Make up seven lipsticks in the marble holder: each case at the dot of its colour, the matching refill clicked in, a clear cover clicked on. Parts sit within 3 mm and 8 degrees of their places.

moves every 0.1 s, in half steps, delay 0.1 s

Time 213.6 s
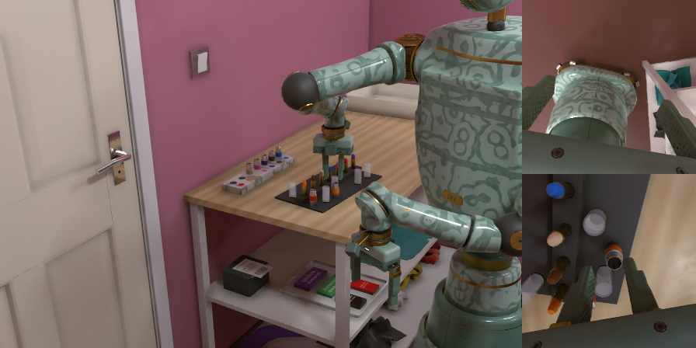C522 R546683685500600500595500470031e519598624 L555697556499600500445500584110e625657542

hold
hold
R502520501
R502540501
R502544501
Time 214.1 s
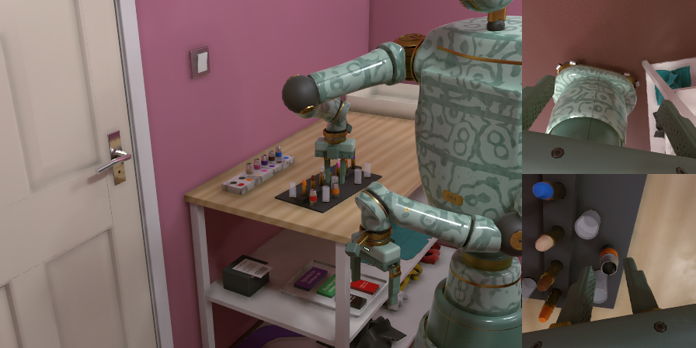C522 R547686685500600500595500470031e520600625 L555697556499600500445500584110e625657542

R502538501
R502522501
hold
hold
R500498500500500500469
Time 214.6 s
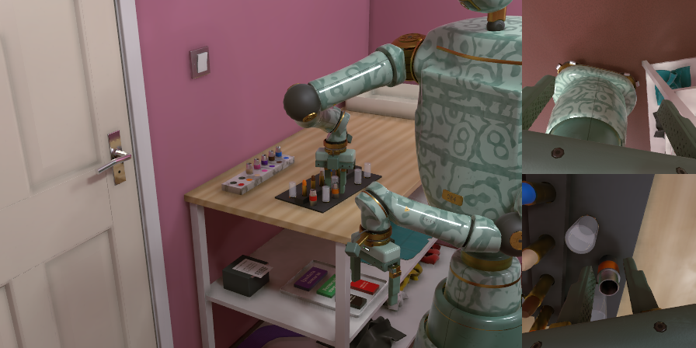C522 R547693685500600500595500470031e521606626 L555697556499600499445500584110e625657542

hold
hold
hold
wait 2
R500464500e498480492
R497426501e493454489
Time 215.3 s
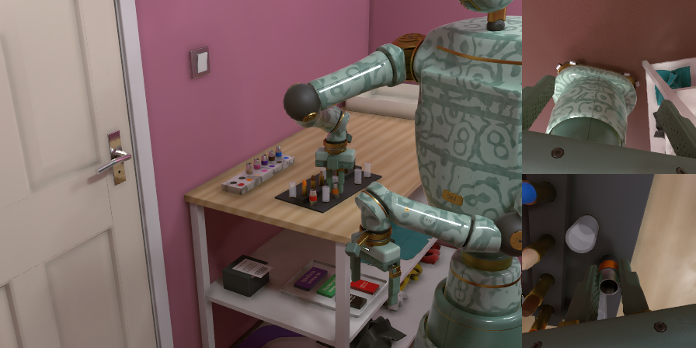C522 R547693685500600500595500470021e521606626 L555697556499600499445500584110e625657542

R487410506e490438489
R468414513e493438496
R441442527
R418474538
R404500544
